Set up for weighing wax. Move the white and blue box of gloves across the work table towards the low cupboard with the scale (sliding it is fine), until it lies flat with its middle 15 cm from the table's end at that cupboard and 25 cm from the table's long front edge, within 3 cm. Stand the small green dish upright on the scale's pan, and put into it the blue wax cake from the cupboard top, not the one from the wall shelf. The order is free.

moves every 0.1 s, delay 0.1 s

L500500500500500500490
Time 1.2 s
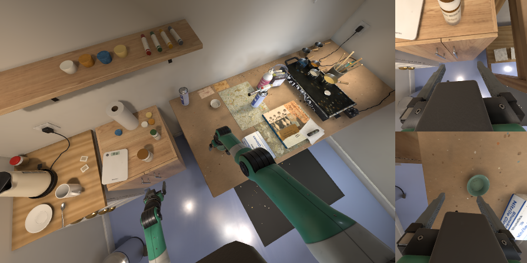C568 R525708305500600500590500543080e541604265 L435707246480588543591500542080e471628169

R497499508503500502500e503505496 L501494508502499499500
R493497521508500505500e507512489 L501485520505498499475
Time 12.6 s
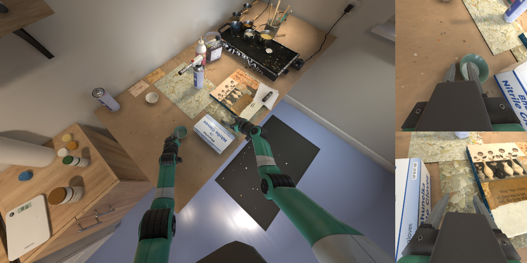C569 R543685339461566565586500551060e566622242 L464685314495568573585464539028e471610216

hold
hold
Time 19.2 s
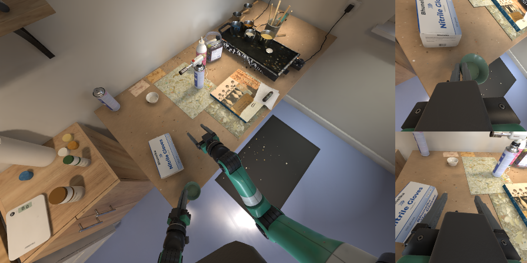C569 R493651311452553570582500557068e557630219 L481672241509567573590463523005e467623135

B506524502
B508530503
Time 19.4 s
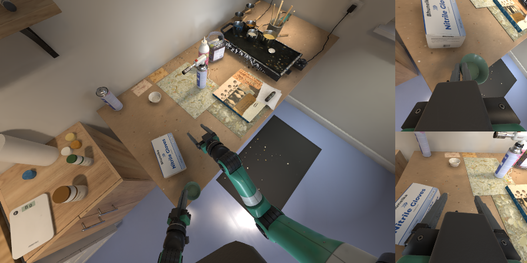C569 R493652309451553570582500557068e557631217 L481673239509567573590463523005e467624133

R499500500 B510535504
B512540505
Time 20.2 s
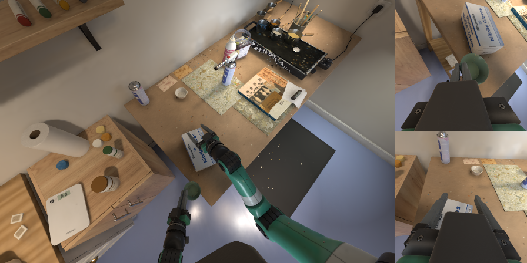C569 R488654309451553569581500558068e553633218 L477675239508567574590463524005e464625133

B519567508
B519570508
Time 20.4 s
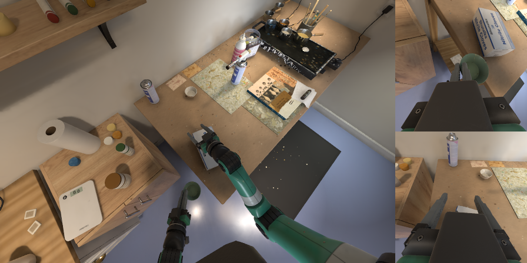C569 R494651311450553569581500558068e563630221 L483672241508567573590463524005e474622136

B519571508
B520572508
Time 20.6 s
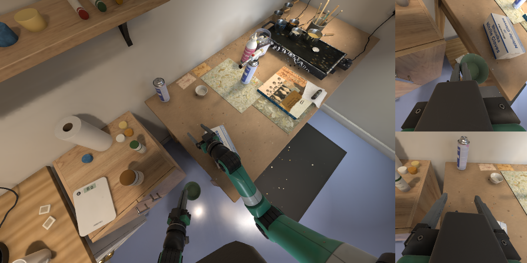C569 R488650307451553569581500558068e553630216 L477671237508567573590463524005e464622132

B520573508
B520573508
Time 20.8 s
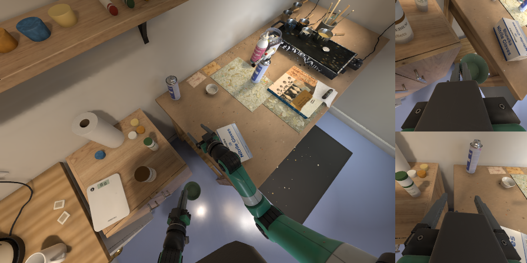C568 R486648313451553569581500558068e552628221 L475670243508567574590463524005e463620137

B520573508
B520571508
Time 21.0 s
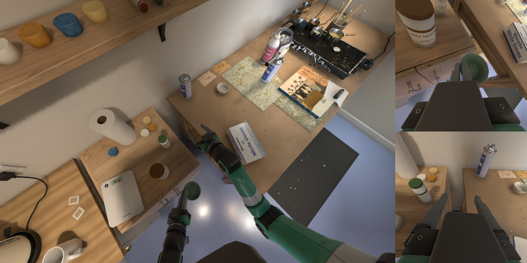C569 R487649311451553569582500558068e552628220 L476670241508567573590463523005e463621136

B519570507
B519568507
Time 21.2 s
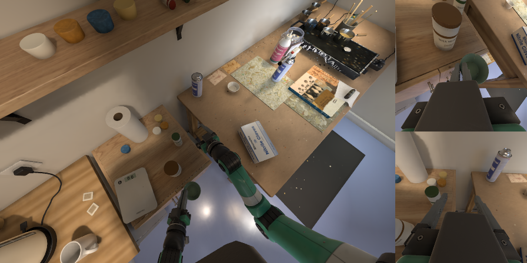C569 R488650311451553570582500557068e553629219 L477671241509567573590463523005e463622136

B518566507
B517563507
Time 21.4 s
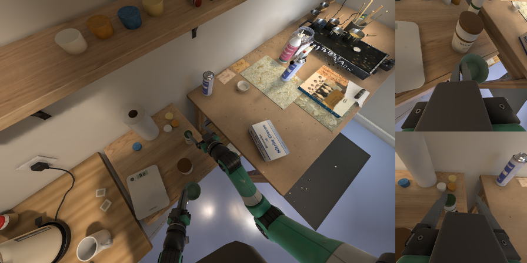C568 R487649312451553570582500557068e552628220 L475670242509567573590463523005e462620137

B516560507
B515556506
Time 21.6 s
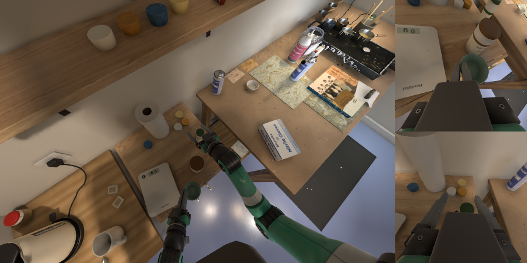C569 R493653307452553570582500557068e557632215 L481674237509567573590463522005e466625132

B514551506
B513547505
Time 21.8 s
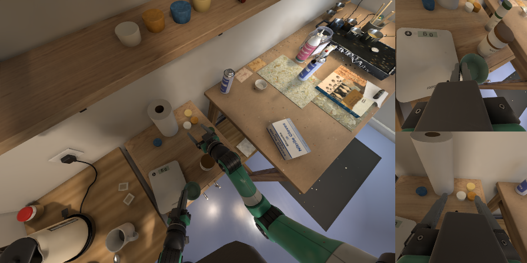C569 R489652309451553570582500557068e554631218 L478673239509567573590463523005e464624134

B512542505
B511537504
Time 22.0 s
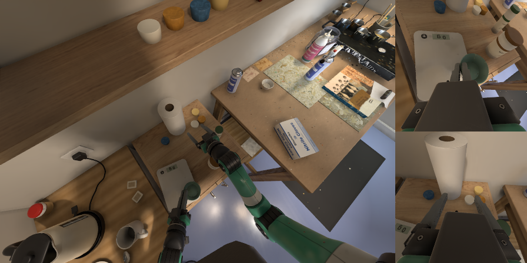C568 R493649313451553569582500558068e560628222 L481670243509567573590463523005e471621138

B509532504
B507526503
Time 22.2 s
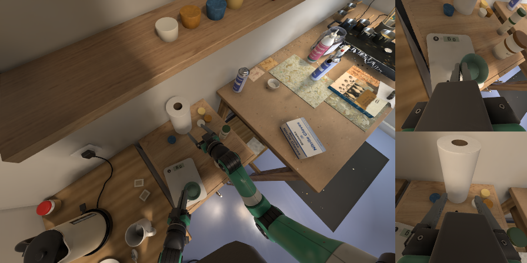C568 R490645316451553569582500558068e555625224 L479666245509567573590463523005e466617140

B505520502
B504514501
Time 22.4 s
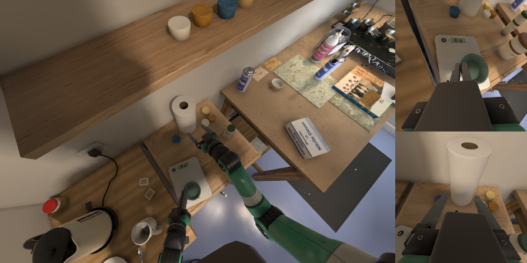C569 R492649314451553569582500558068e558628223 L481670244508567573590463523005e469620139

B503508501
hold
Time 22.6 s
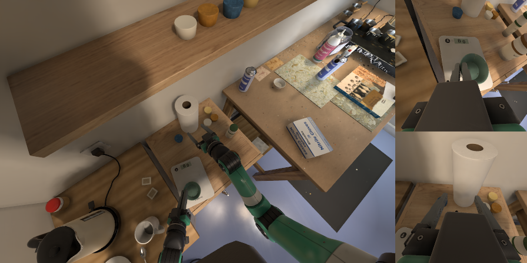C569 R497652311452553570582500557068e561631219 L485673241509567573590463523005e471623136

hold
hold
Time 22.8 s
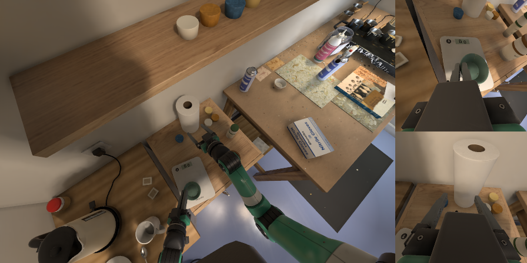C569 R498650311451553570582500557068e562630220 L486672241509567573590463523005e472622136

hold
hold
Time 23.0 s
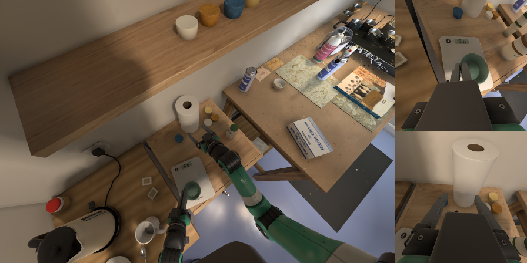C569 R497650311451553570582500557068e562630220 L486672241509567573590463523005e472622136

R490511498498504499500 L502506509
R479523496495509498500 L503512517
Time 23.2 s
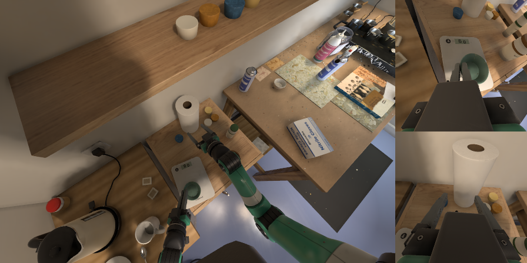C569 R497650311451553570582500557068e562630220 L486672241509567573590463523005e472622136

R466536494493513497500 L503516520499500500500
R458543492492516496500 L503517516
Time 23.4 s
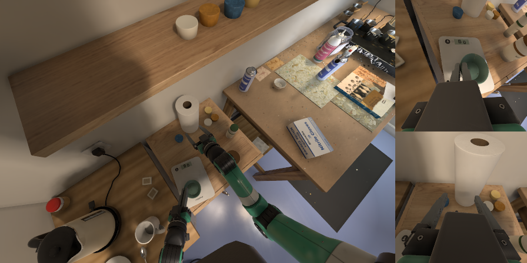C569 R492656311457556571586501551068e559629222 L486674245509567573590464523005e472624140

R454547491492518496500 L502516510
R454548492493518496500 L501515505
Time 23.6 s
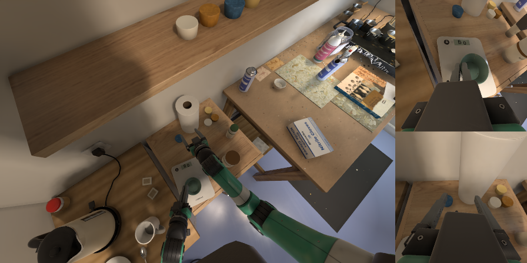C569 R485664309465561572590501543068e552628225 L487677247508568573590464523005e473625142

R461543497494515497500 L500511502
R470538502494511497500
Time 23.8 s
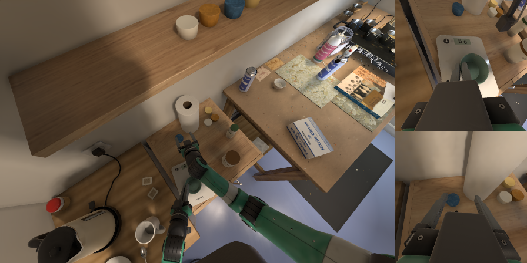C569 R480669309472563572593500536068e548626227 L487679247508568573590464523005e473625143

R481532508
R488527512
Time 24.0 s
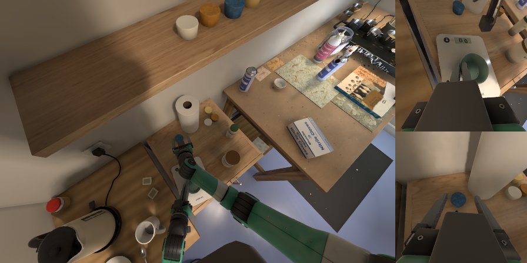C569 R475676310477566572595500530068e537621232 L487680248509568573590464523005e473625143

R494518510
hold
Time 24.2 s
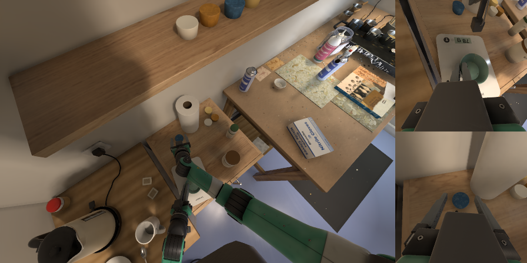C569 R473680312478566572596500529068e534619234 L487680247509568573590463523005e473625143

R500504502499500500500
hold
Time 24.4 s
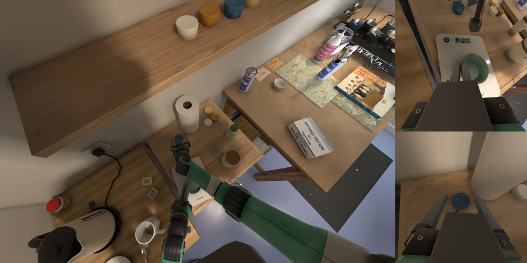C569 R473680312478566571596500529068e533618235 L487680247509568573590463523005e473625143

hold
hold
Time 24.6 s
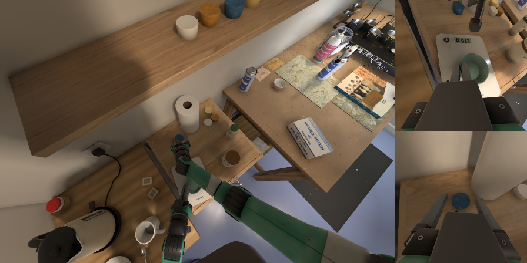C569 R473681312478567571596500529068e533618235 L487680247509568573590463523005e473625143

R500503501
R500505501
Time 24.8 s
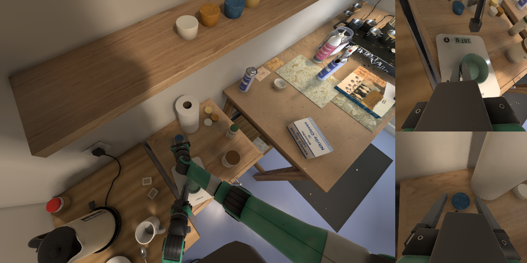C569 R473681312478567571596500529068e533618235 L487680247509568573590463523005e473625143

R500507502
R500508501
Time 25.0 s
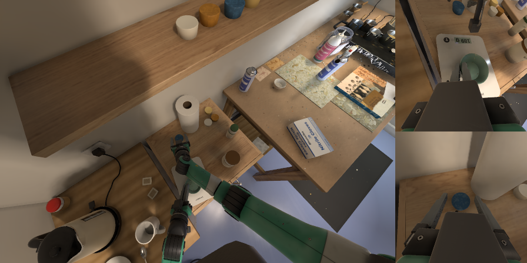C569 R473681312478567571596500529068e533618235 L487680247509568573590463523005e473625143

hold
hold
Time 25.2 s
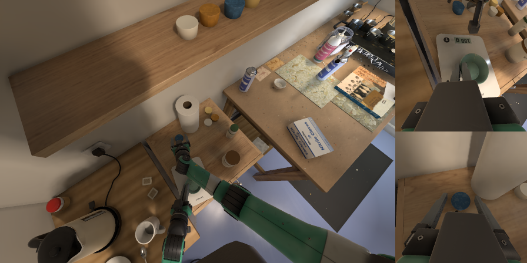C569 R473683313478567571596500529068e532617236 L487680247509568573590463523005e473625143

hold
R500501500500500500476 L501500500500500500521
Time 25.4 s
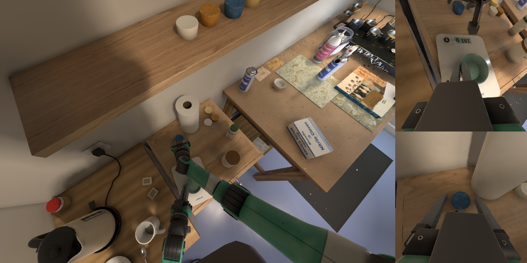C569 R473683313478567571596500529068e532617236 L487680247509568573590463523005e473625143

hold
hold
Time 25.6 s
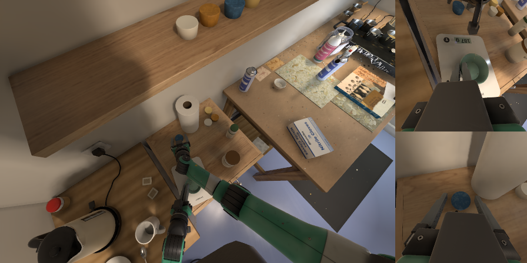C569 R473683313478567571596500529066e532617236 L487680247509568573590463523015e473625143

R500500500 L500500500
hold
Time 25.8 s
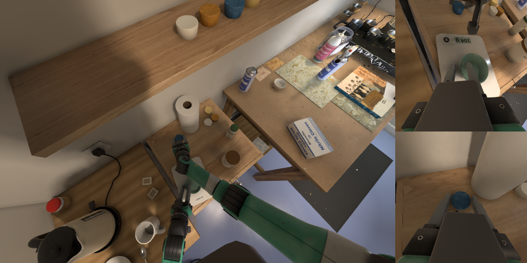C569 R473683313478567571596500529049e532617236 L487680247509568573590463523026e473625143

hold
R500498500 L500499499
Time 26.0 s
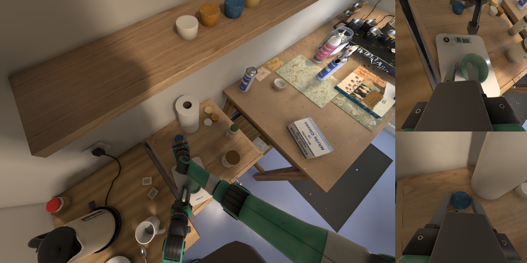C569 R473683313478567571596500529049e532617236 L487680247509568573590463523026e473625143

R501490499500500500493 L499491494
R502481496500500500504 L498482487500500500504
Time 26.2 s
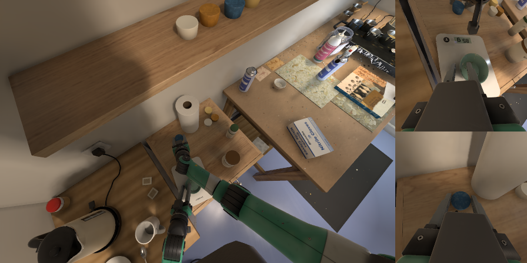C569 R473683313478567571596500529048e532617236 L487679247509568573590463523026e473625143

R503474490501500500500 L495476478
R505472484503500501500 L490475472500500500519
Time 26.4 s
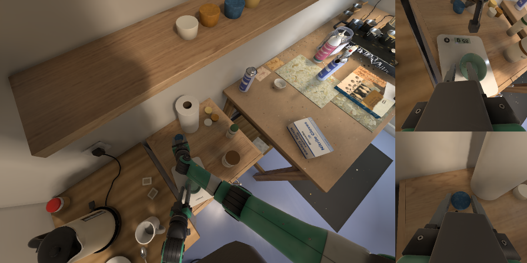C569 R474679312478567571596500529048e534619234 L486676244509568573590463523027e473624139

R505475484505500502500 L483480465
R505481487506500502500 L477487461
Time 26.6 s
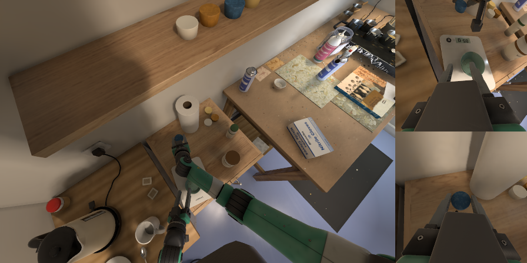C569 R474676310478566572596500529048e536620233 L485673241509568573590463523045e473623137

R504488493 L477492464
L480495472
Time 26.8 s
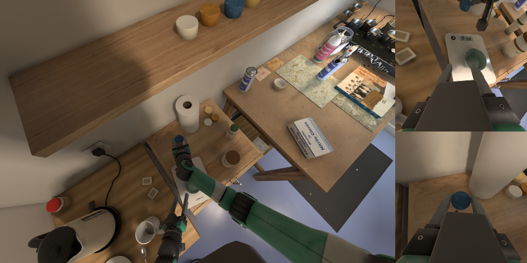C569 R475672307477563574596500530048e539623229 L480671233509568572590463523045e483618129

L488496484
R500499500
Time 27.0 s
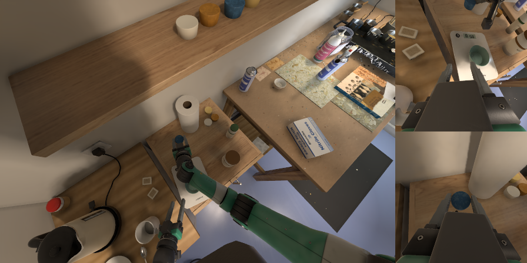C569 R475672307477562575596500529048e540623229 L478670229509568573590463523045e492616128

hold
hold
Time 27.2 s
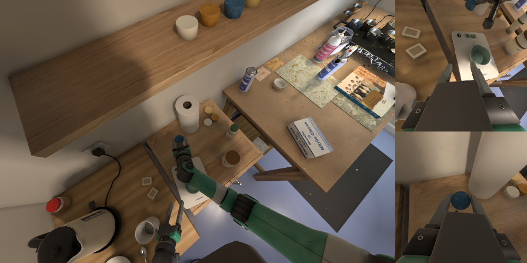C569 R475672307477562575596500529048e540623229 L477670229509568573590463523045e494616128

hold
hold
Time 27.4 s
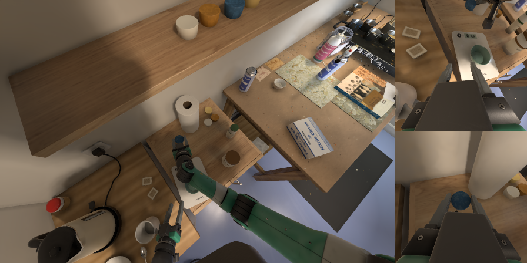C569 R475672307477562575596500529048e540623229 L477670229509568573590463523045e494616128

hold
hold
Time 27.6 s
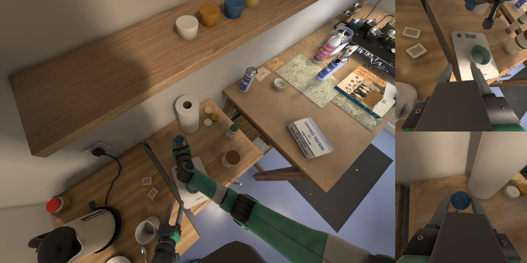C569 R475672307477562575596500529048e540623229 L477670229509568573590463523045e494616128

hold
L501499500
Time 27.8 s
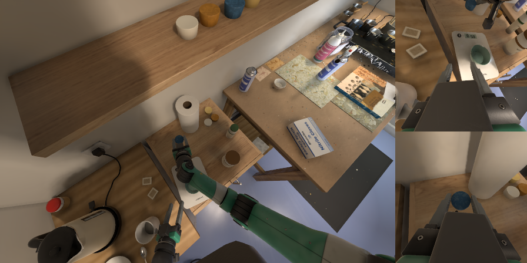C569 R475672307477562575596500529048e540623229 L477670229509568573590463523045e494616128

hold
hold
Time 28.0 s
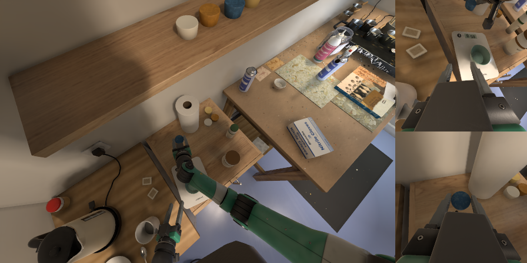C569 R475672307477562575596500529048e540623229 L477670229509568573590463523045e494616128

L500500500
hold
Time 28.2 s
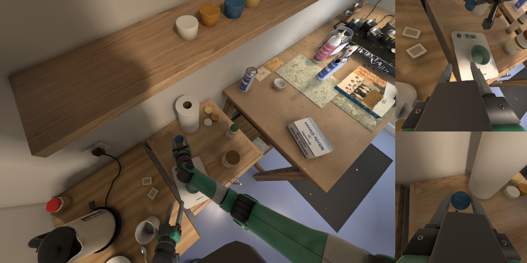C569 R475672307477562575596500529048e540623229 L477670229509568573590463523045e494616128

hold
hold
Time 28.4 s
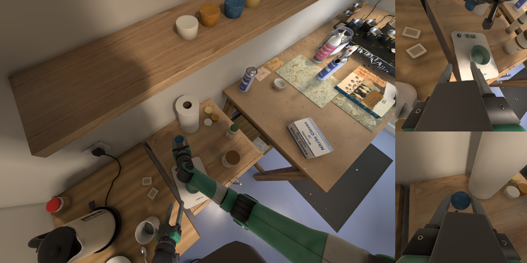C569 R475672307477562575596500529048e540623229 L477670229509568573590463523045e494616128

R503494488503495501500
R508487475505490501500
